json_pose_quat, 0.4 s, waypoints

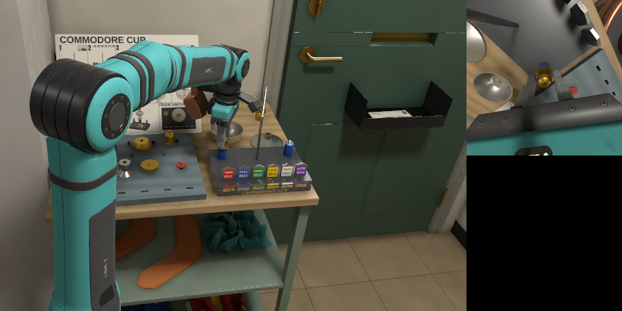R 610 -217 879, 0 0 -100, -97 22 0, 34. Camera -502 -244 1590, 82 0 -57, 5 -100 8
{"arm": {"position": [0.610, -0.217, 0.879], "rotation": [0.001, -0.624, 0.782, -0.001], "gripper": 0.034}}

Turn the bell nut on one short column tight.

{"arm": {"position": [0.609, -0.217, 0.879], "rotation": [0.002, -0.555, 0.832, -0.001], "gripper": 0.021}}
